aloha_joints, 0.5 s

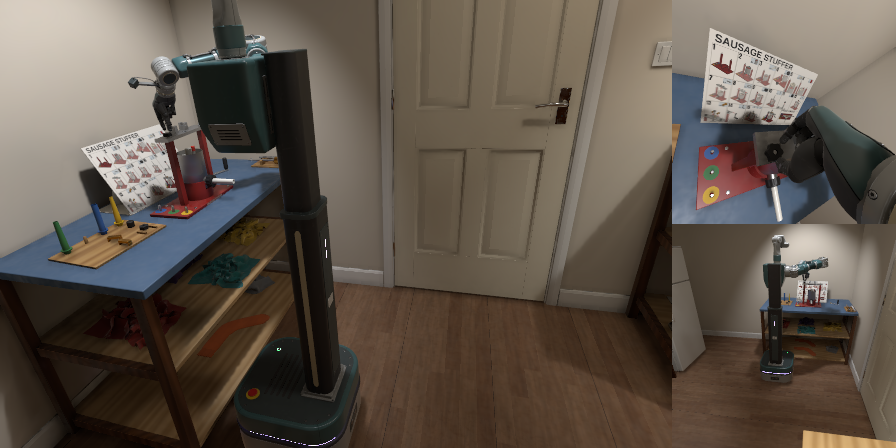R joints 117 61 -116 117 63 -83 93, 534 -269 1080, 1 1 -100, 81 -59 0, 11, tips 7 28 123, 16 65 125, 7 45 63, -10 43 56, -22 42 51. Torso joints 739. Base. Camera -512 967 1349, 29 -86 -43, -96 -29 -7
[2.037, 1.069, -2.018, 2.034, 1.095, -1.445, 1.625, 0.12, 0.007, 0.028, 0.123, 0.016, 0.065, 0.125, 0.007, 0.045, 0.063, -0.010, 0.043, 0.056, -0.022, 0.042, 0.051, 0.739, 0.000, 0.000, 0.000]

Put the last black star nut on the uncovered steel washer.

[1.974, 0.901, -2.024, 2.055, 1.071, -1.413, 1.751, 0.29, 0.014, 0.016, 0.124, 0.016, 0.077, 0.125, 0.006, 0.043, 0.073, -0.010, 0.041, 0.064, -0.021, 0.040, 0.057, 0.739, 0.000, 0.000, -0.001]
